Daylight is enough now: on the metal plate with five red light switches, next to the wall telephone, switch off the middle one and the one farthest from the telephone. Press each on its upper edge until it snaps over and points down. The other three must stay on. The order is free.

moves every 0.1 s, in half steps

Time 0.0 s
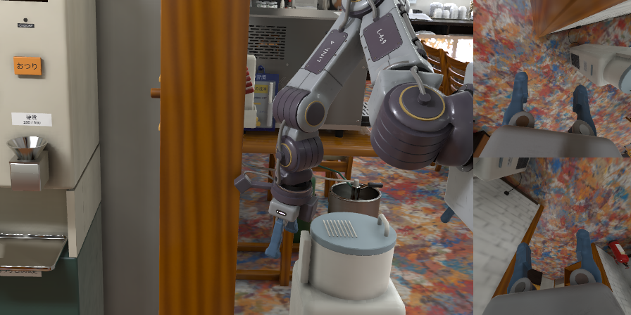C519 R612627524478598496579516441072e662526517 L523627504493598520542485589072e554522509

hold
Le482486488
Le453464469
Le425450451
Le409448438
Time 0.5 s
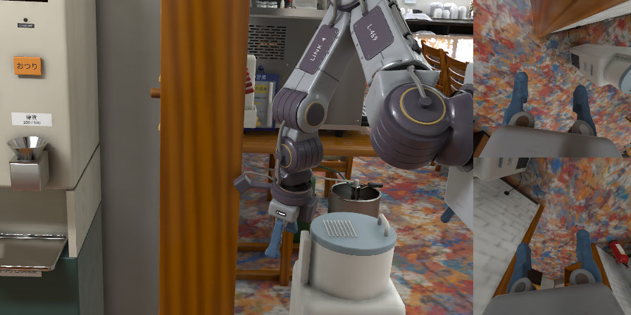C519 R612627524478597496579516441072e662526517 L523627504493598520542485589072e547518505

Le403456428
Le399468422
Le398482418
Le396496418
Le398512416
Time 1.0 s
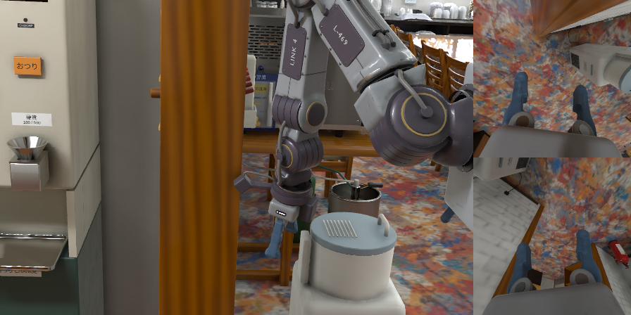C519 R612627524478597496579516441072e662526517 L523627504493598520542485589072e527512490

L500498500500500500460e404524420
L506496500498494502460e439522449
L512494500496488504460
L520488502494480506460
L526482502492472510460
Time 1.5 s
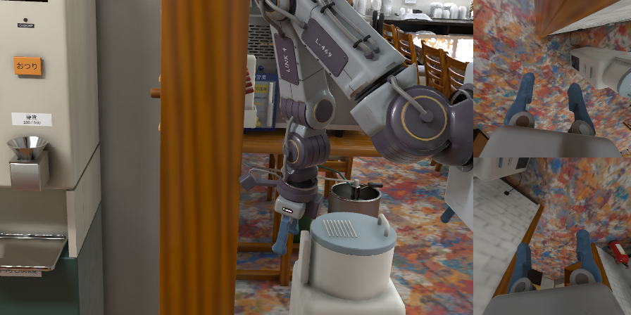C519 R612627524478598496579515441072e662526517 L525625504489598517536488593049e516514481

L528476503490468512460e541488533
L530470505488464512460e530492525
L526460512486462514465e532490519
L524450518484460518500e554476523
L520436526484460522500e572466519
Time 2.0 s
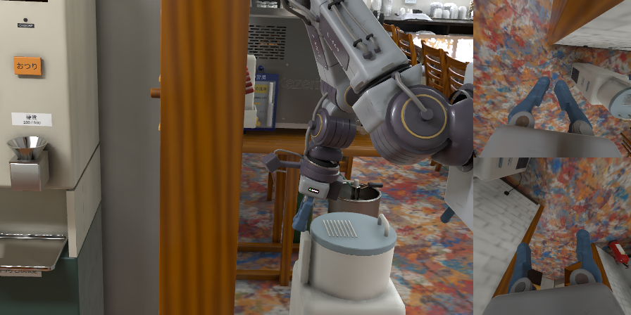C519 R612627524478598496579515441072e662526517 L531617506477597504511499599004e525511487

L517424532482462526500
L509410540483466528500
L503400548483470530500
L493388556485476532500
L487382562487482534500
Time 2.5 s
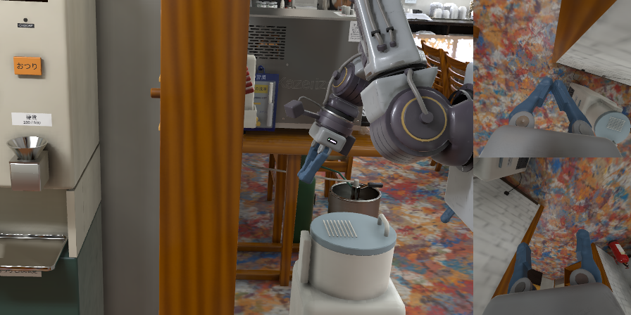C519 R612627524478598496579515441072e662526517 L532600514460591488490509599000e542502487

L481376566491488536500
L477374568495496536500
L471374571499502538500
L469374573503510540500
L467380571507516540500
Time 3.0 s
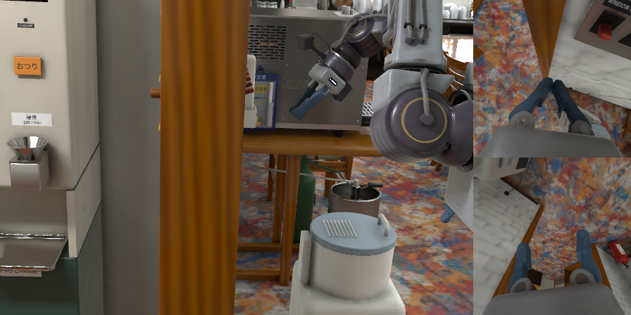C519 R612627524478598496579515441072e662526517 L526572529436575484485508599000e562500487

L469386567509520538500e560510501
L475404554509520534500e532508501
L481426540508516526500
L486454526504512518500
hold
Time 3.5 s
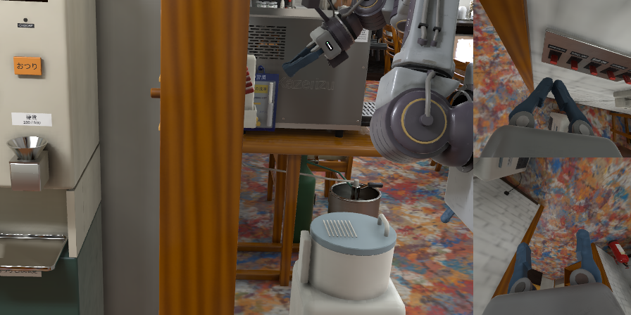C519 R612627524478598496579515441072e662526517 L522556538422563496495500600000e570501487

hold
hold
hold
hold
L484504498
L464508495
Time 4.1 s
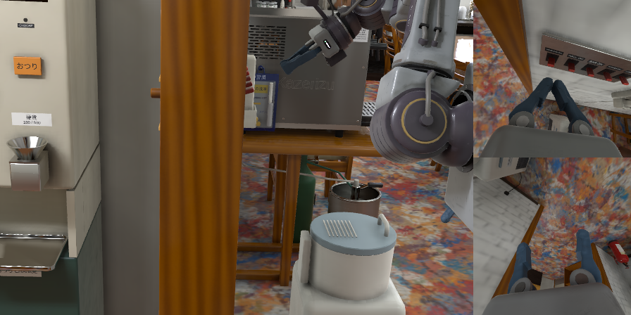C519 R612627524478598496579515441072e662526517 L521556539421562497496500600000e570501487

L440514493
L426520491
L428524491
L440528493
L460532497
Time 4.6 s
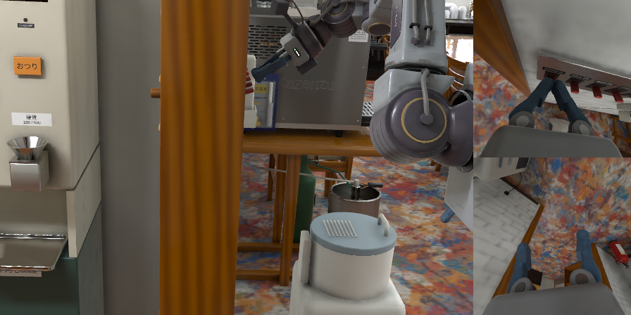C519 R612627524478597496579516441072e662526517 L507560537421562496496501600000e562501488

L476534496
L488532498
L496528500502500500500
L498520500
hold
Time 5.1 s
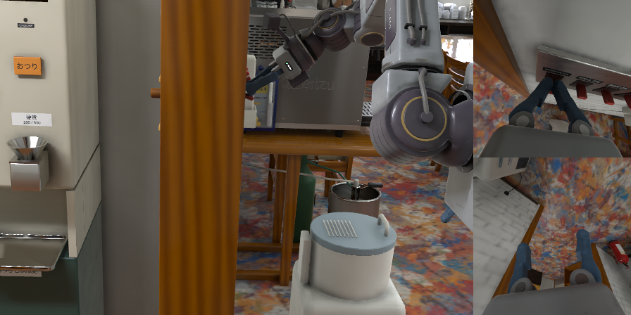C519 R612627524478598496579516441072e662527517 L505566537421562497496500600000e559502490

hold
hold
L506486508
L512472518
L515462538500500502500
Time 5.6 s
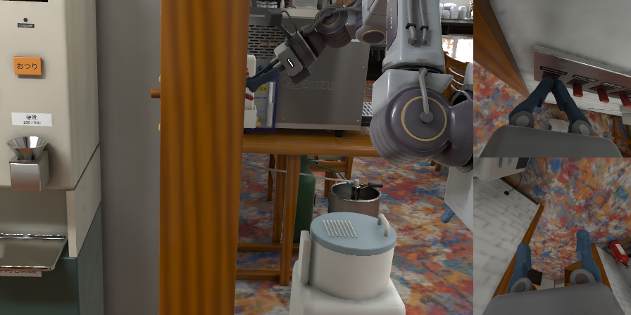C519 R612627524478598496579515441072e662527517 L506564539421562497496500600000e560502491

L513462560
L508472584500500504500
L500484598
L490498596500502504500
L484512584500502504500
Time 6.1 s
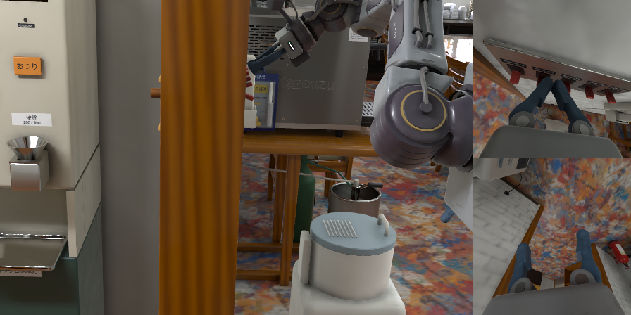C519 R612627524478598496579516441072e662526517 L507559554420560496495500600000e566512501

L481524560
L485532536
L490534518
L494530508
L498520502
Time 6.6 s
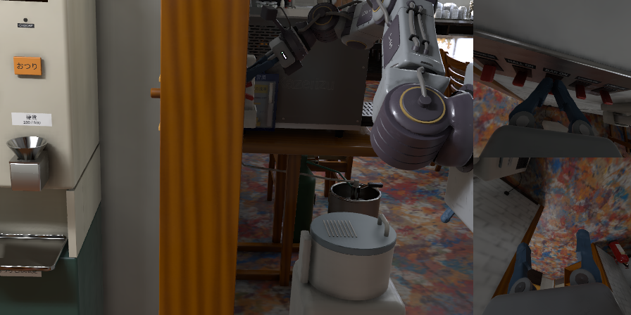C519 R612627524478598496579516441072e662526517 L504565562420559497496500600000e565521508

hold
L500504500
hold
hold
L512490500
L526478502
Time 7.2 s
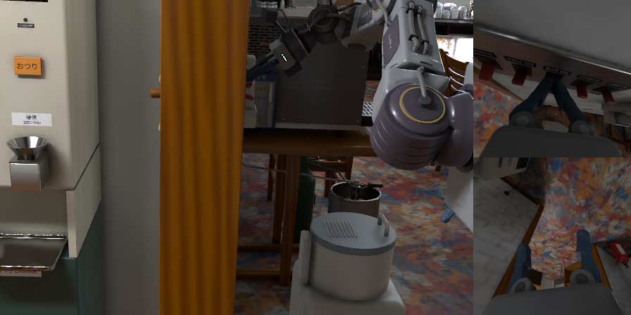C519 R612627524478598496579516441072e662527517 L505565562420559497496500600000e565521508

L548466503
L564458503500500500540
L576456503500500500540e546504493
L580456503500500500540
L574462503500500500540
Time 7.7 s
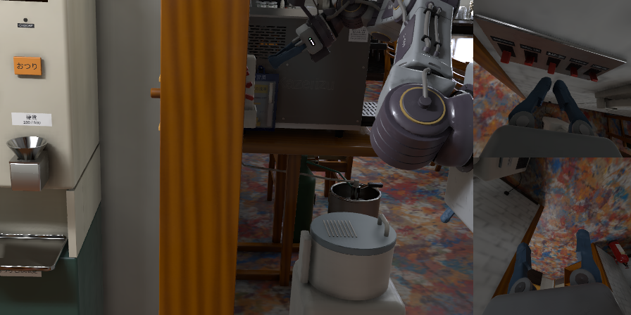C519 R612627524478598496579515441072e662526517 L519557563419559497496499600007e573521506

L562470503500500500540
L546478501500498500540
L530486501498498500540
L518492502500500500540
L508496500500500500534
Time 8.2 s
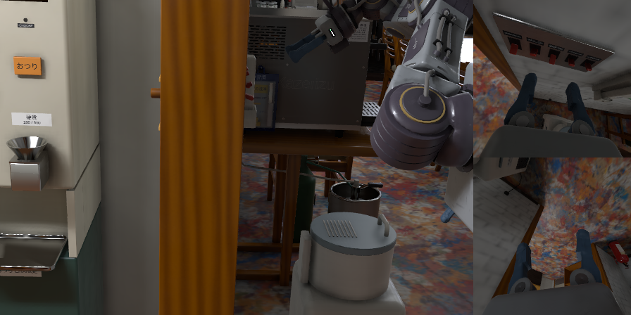C519 R612627524478598496579515441072e662526517 L526553563419559497496500600047e579524506

hold
hold
L500500500
hold
hold
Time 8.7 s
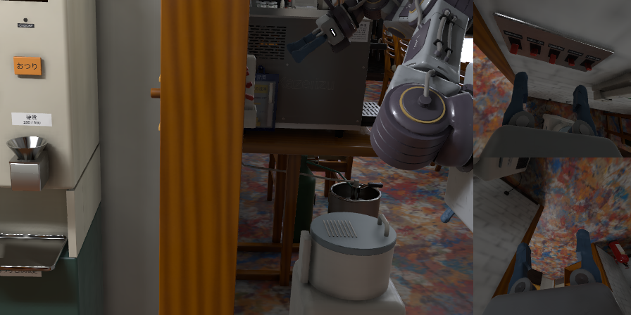C519 R612627524478598496579516441072e662526517 L527553563419559497496500600072e580524506

hold
hold
hold
hold
hold
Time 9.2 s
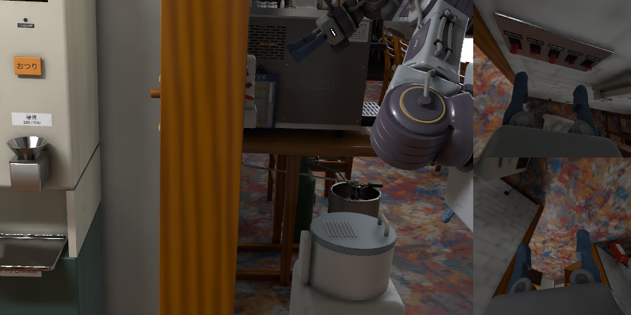C519 R612627524478598496579516441072e662526517 L527553563419559497496500600072e580524506

done
